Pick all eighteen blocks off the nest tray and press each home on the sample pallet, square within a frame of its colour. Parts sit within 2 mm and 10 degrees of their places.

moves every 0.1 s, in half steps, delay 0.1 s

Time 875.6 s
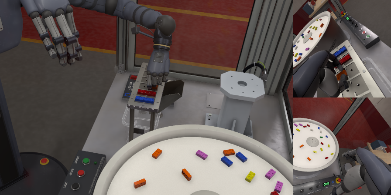C538 R461584395500600500567500426096t515488623i521606624m504606625r487607622l472604602e371569399 L515684497498600502519499598003t518467609i518442610m507455563r490457556l478458551e473643580

L497494500499500499500
L503484497504500504500
L497494500501500501500e506488503
L492502503496500496500
L497494500499500499500
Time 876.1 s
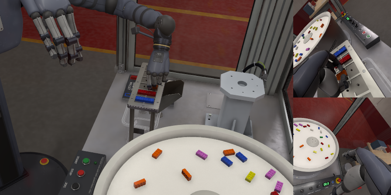C538 R461584395500600500567500426096t515488623i521606624m504606625r487607622l472604602e371569399 L515684497500600500519500598003t518467608i518442610m507455563r490457556l478458551e473642580

L503484497504500504500
L497494500501500501500
L492502503497498495500
L497494500500498497500
L503484497504500504500
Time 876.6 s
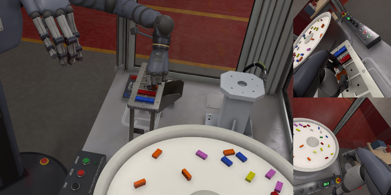C538 R461584395500600500567500426096t515488623i521606624m504606625r487607622l472604602e371569399 L514684497501600499518500598003t518467608i518442610m507455563r490457556l478458551e472642582

L497494500500500503500
L492502503494500495500
L497494500499500499500
L503482497506500505500
L503486497503500503500
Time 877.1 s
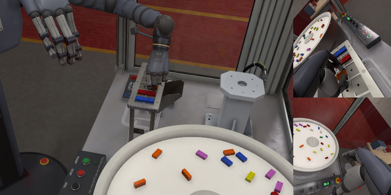C538 R461584395500600500567500426096t515488623i521606624m504606625r487607622l472604602e371569399 L515684497499600500519500598003t518467609i518442610m507455563r490457556l478458551e473642581

L500492500
L497492500497500495500
hold
hold
L494500500499500499500e496494507
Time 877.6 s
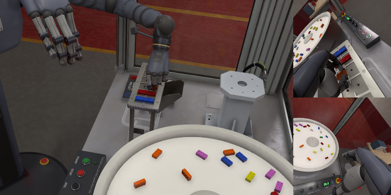C538 R461584395500600500567500426096t515488623i521606624m504606625r487607622l472604602e371569399 L515684497500600500519500598003t518467609i518442610m507455563r490457556l478458551e473641581

L492504500497500497500e492494512
L497494497501500501500
L504484496505500507500
L497494497500500503500
L492502500495498493500
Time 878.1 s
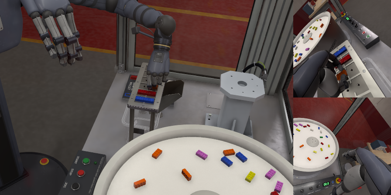C538 R461584395500600500567500426096t515488623i521606624m504606625r487607622l472604602e371569399 L515684497498600501519499598003t519467609i518442610m507455563r490457556l478458551e474640581

L496494499500498497500
L503484497505500507500
L497494497500500503500
L492502500495500493500
L496494499500500497500
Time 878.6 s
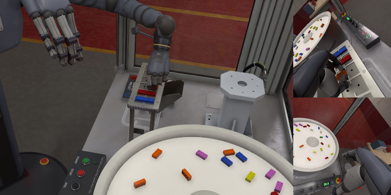C538 R461584395500600500567500426096t515488623i521606624m504606625r487607622l472604602e371569399 L515684497500600500518500598003t518467609i518442610m507455563r490457556l478458551e474640581

L503484497505500507500
L497494497500500503500e504492501
L492502500495500493500e491492519
L496494499500500497500e500492506
L503484497505500507500e512496487
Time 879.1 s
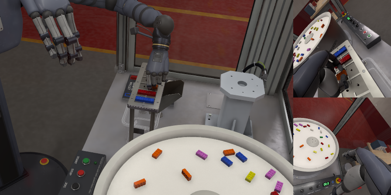C538 R461584395500600500567500426096t515488623i521606624m504606625r487607622l472604602e371569399 L514684497501600499519501598003t518467608i518442610m507455563r490457556l478458551e473639582

L497494497500500503500e503494500
L492502500495500493500
L496494499498500496500
L503484497503500505500
L497494497500500503500
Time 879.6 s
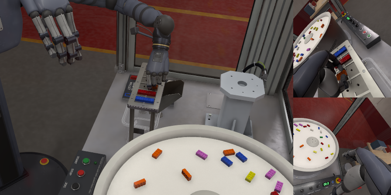C538 R461584395500600500567500426096t515488623i521606624m504606625r487607622l472604602e371569399 L515684497500600500519500598003t518467609i518442610m507455563r490457556l478458551e474638582

L492504500495500493500
L496494499500500497500
L503484497505500507500
L497494497500500503500
L492502500495498493500e490490518
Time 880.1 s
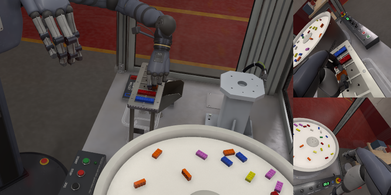C538 R461584395500600500567500426096t515488623i521606624m504606625r487607622l472604602e371569399 L515684497497600501519499598003t519467609i518442610m507455563r490457556l478458551e475638581

L496494499500498497500
L503486497506500505500
L497494497501500501500
L492502500494500495500
L496494499497500497500
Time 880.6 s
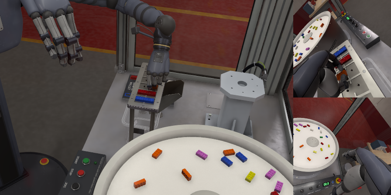C538 R461584395500600500567500426096t515488623i521606624m504606625r487607622l472604602e371569399 L515684497500600500518500598003t518467609i518442610m507455563r490457556l478458551e475637582

L503486497503500505500
L497494497501500501500e506490500
L492502500495500493500e494486516
L496494499499500499500
L503486497505500507500
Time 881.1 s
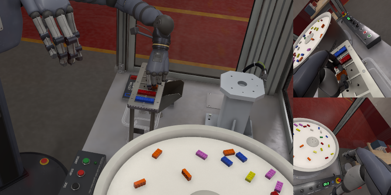C538 R461584395500600500567500426096t515488623i521606624m504606625r487607622l472604602e371569399 L514684497501600499518501598003t518467608i518442610m507455563r490457556l478458551e474635583

L497494497501500501500
L492504500495500493500
L496494499500500497500
L503486497505500507500
L497494497501500501500e504490501
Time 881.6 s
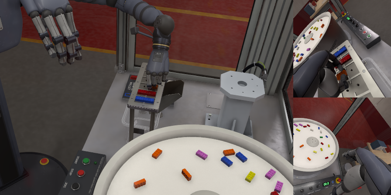C538 R461584395500600500567500426096t515488623i521606624m504606625r487607622l472604602e371568399 L515684497499600501519499598003t518467609i518442610m507455563r490457556l478458551e475635583

L490504502495500493500
L496494499499500499500
L503486497505500507500
L497494497501500501500
L492504500495500493500
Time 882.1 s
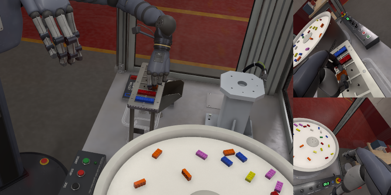C538 R461584395500600500567500426096t515488623i521606624m504606625r487607622l472604602e371569399 L515684497497600502519499598003t519467609i518442610m507455563r490457556l478458551e476635582

L496494499497500497500
L503486497503500505500
L497494497501500501500e506488500
L490502502495500493500
L496494499500500497500
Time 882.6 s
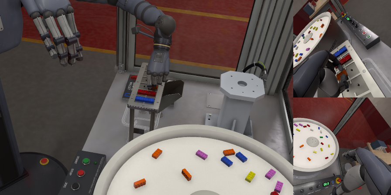C538 R461584395500600500567500426096t515488623i521606624m504606625r487607622l472604602e371569399 L515684497500600500519500598003t518467609i518442610m507455563r490457556l478458551e476633583

L503486497505500507500
L497494497501500501500
L490502502495500493500
L496494499499500499500
L501486496505500507500
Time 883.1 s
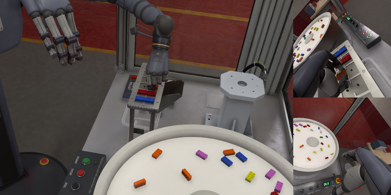C538 R461584395500600500567500426096t515488623i521606624m504606625r487607622l472604602e371569399 L515684497501600499519501598003t518467608i518442610m507455563r490457556l478458551e475632584

L497494497501500501500
L490500502495500493500e494476519
L494494500500500497500e500486506
L501486496505500507500e509504487
L496492499501500501500
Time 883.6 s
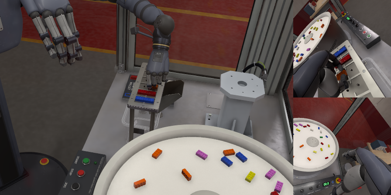C538 R461584395500600500567500426096t515488623i521606624m504606625r487607622l472604602e371569399 L515684497499600501519499598003t518467609i518442610m507455563r490457556l478458551e476631584

L489500501495500493500
L496494499499500499500
L501486496505500507500
L496492499501500501500
L489500501495500493500
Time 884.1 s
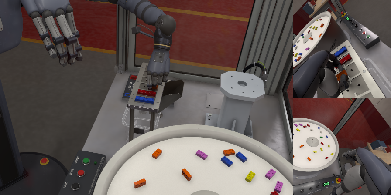C538 R461584395500600500567500426096t515488623i521606624m504606625r487607622l472604602e371569399 L515684497497600502519499598003t519467609i518442610m507455563r490457556l478458551e476631583

L494492500500500497500
L500486497505500507500
L497492500501500501500t502479485e504490498
L490506505498500493500t502483489i504515490e497472516
L495506503500500500500
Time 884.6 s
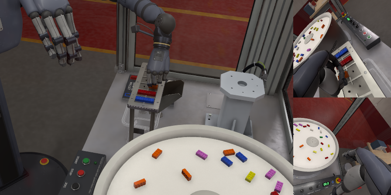C538 R461584395500600500567500426096t515488623i521606624m504606625r487607622l472604602e371569399 L514683497500600501519500598000t519459604i520449605m507455562r490457556l478458551e477629583

L507492498502500507500t499502502i500500503m500501512r501503510l501503509
L510490495503500505500t499500501i500499502
Lt500493496i501507497m499500507r500501506l501501506
Lt502483489i503515489m500500498r500499499l500499499
Lt503479486i503519485r500500497l501499497
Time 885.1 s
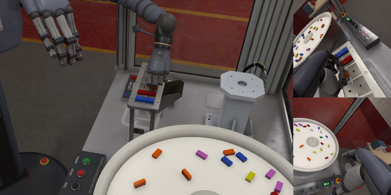C538 R461584395500600500567500426096t515488623i521606624m504606625r487607622l472604602e371569399 L515682496497600502519499598000t518459606i521449608m506456573r490460564l479461559e477630582

L499498501t502483489i501516488m500500497r500500498
L499486504493500499500t502488491i502510491m500500499
L500468508483500498500t501500497i500498497m500500502r500500502l500500502
L498468509483500498500t500511501i498486500l500501502
L497484503t500515502i498484502r500501503l500501502
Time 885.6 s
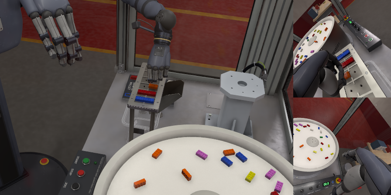C538 R461584395500600500567500426096t515488623i521606624m504606625r487607622l472604602e371569399 L515678497499600494519506598000t517459604i519447606m507457571r490460563l479460557e476626585

Lm500500502r500500502l500500502
Lt500506501m500500503
Lt500501500i500499500
hold
Li500501500
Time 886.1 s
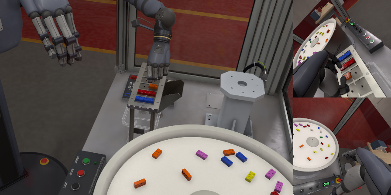C538 R461584395500600500567500426096t515488623i521606624m504606625r487607622l472604602e371569399 L515677497499600492519508598013t517473606i518433608m507457574r490460566l479461560e476624587

Lt500499500e494530497
Le487558494
Li500501500e484570488
Le485566484
Le485568478
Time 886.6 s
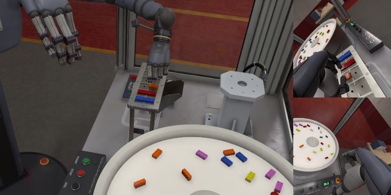C538 R461584395500600500567500426096t515488623i521606624m504606625r487607622l472604602e371569399 L514677497498600492519508598011t517472606i518434608m507457574r490460566l479461560e473633585

Le487554478
hold
hold
hold
L503518497513500498500
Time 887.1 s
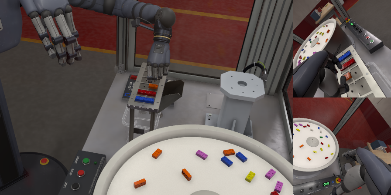C538 R461584395500600500567500426096t515488623i521606624m504606625r487607622l472604602e371569399 L514677497499600492519508598011t517471606i518435608m507457574r490460566l479461560e471644581

L504536496522500496500
L504538496
L501532499
L499522501492500500500
L499514504482500502500
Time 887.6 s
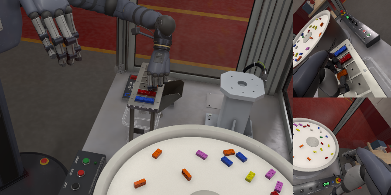C538 R461584395500600500567500426096t515488623i521606624m504606625r487607622l472604602e371569399 L515685497500600502519498598011t517471606i518435608m507457574r490460566l479461560e473644579

L499510504
L500510503
hold
Li500502499
hold
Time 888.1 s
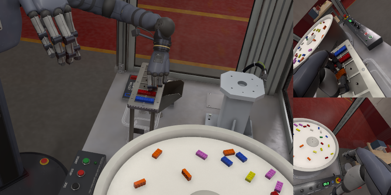C538 R460584395500600500567500426096t515488623i521606624m504606625r487607622l472604602e371569399 L515686497499600494519506598011t517471606i518434608m507457574r490460566l479461560e470647580

hold
Lt500495500i500504500
Li500504501
hold
Lt500502500i500505500
Lt500503500i500505500
Li500502500
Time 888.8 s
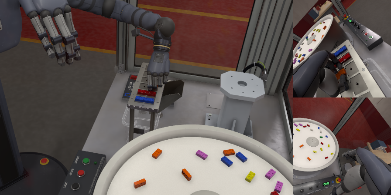C538 R460584395500600500567500426096t515488623i521606624m504606625r487607622l472604602e371569399 L515686497499600493519507598005t517468606i518438608m507457574r490460566l479461560e470647580

Lt501494497i501506496m500500498r500500499l500500499
Lt502485493i503513492m500500497r500500497l500500497
Lt502479489i504518488m500500497
Lt502481489m500500497r500500497l501499497
Lt502480488i503520487m500500497r500500497l501499498
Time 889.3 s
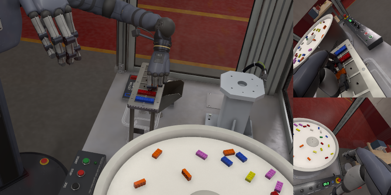C538 R460584395500600500567500426096t515488623i521606624m504606625r487607622l472604602e371569399 L515686497499600494519506598003t519467606i520440607m507457572r490460563l479461557e470647580

Lm500500497l501499498
Lm500500497r500500497l500500498
L501506501m500500497l500500498
Lm500500497r500499497l500500498
hold
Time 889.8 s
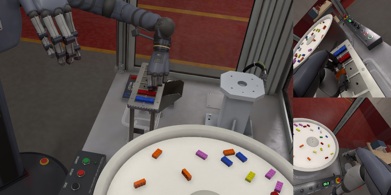C538 R460584395500600500567500426096t515488623i521606624m504606625r487607622l472604602e371569399 L515686497499600494519506598003t518466606i518440608m507456567r491460559l479460554e470647580

Lm500499497r499499498l500499498
L501504501506500500500
L503502500507500501500
L507500498507500507500r500498499
L506502500507498501500
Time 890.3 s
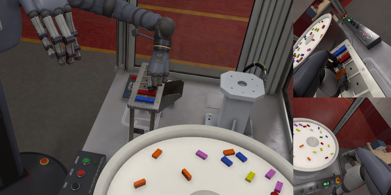C538 R460584395500600500567500426096t515488623i521606624m504606625r487607622l472604602e371569399 L515686497498600496519504598004t518467606i518440608m507455563r490459556l478459551e471646580

L497504500507498490500
L496504502507498490500
L504500498509500505500
L504500498507500507500
L497504500504498493500
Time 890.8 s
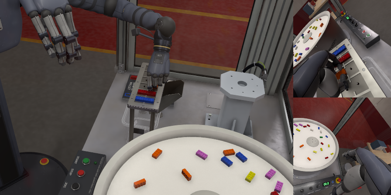C538 R460584395500600500567500426096t515488623i521606624m504606625r487607622l472604602e371569399 L515685497498600501520499598004t519467607i518441608m507455563r490457556l478459551e473644579

L496504502502498491500
L504500501505500507500
hold
L496502502501498493500
L496502502501498490500
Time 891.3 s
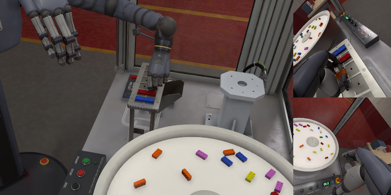C538 R460584395500600500567500426096t515488623i521606624m504606625r487607622l472604602e371569399 L515685497499600502519498598004t519467607i518441608m507455563r490457556l478459551e473644578

L504498498503500505500
L504498498
L496502502501500493500e499486513
L496500502
L504496501503498505500t501481488i504519487
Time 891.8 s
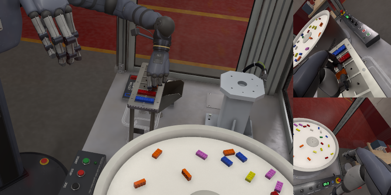C538 R461584395500600500567500426096t515488623i521606624m504606625r487607622l472604602e371569399 L515685497503600502519498598003t519467607i518441609m507455563r490457556l478459551e473643580

Li504519486
L496500502500500494500t501480487i504520485
L494500500i504520485
L503496500502500504500t501481488i504519486
hold
